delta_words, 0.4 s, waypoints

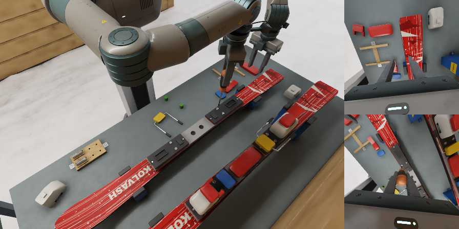R 177 518 526, 0 100 0, -2 0 -100, 29. L 387 658 744, 0 100 0, 62 0 -78, 50. Base. Camera 801, -3 81 58, 100 4 0

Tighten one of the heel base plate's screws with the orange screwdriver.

R down 9 ccw 1 close 29 L right 0 B500500500
